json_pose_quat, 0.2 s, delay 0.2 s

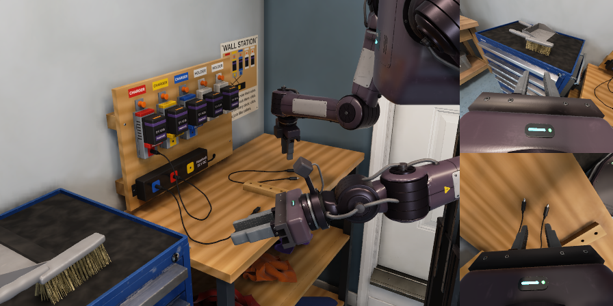R 315 -540 101, -1 -16 -99, -39 91 -15, 36. L 409 291 288, 94 0 -34, 0 -100 0, 30. Base. Camera 340 984 719, 11 -92 -37, -99 -11 -3
{"right": {"position": [0.315, -0.540, 0.101], "rotation": [0.021, 0.197, -0.977, 0.079], "gripper": 0.036}, "left": {"position": [0.409, 0.291, 0.288], "rotation": [0.002, 0.820, 0.001, 0.572], "gripper": 0.030}, "base": [0.000, 0.000, 0.000]}

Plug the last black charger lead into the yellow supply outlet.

{"right": {"position": [0.306, -0.587, 0.081], "rotation": [0.004, 0.089, -0.996, 0.021]}, "left": {"position": [0.408, 0.290, 0.288]}}
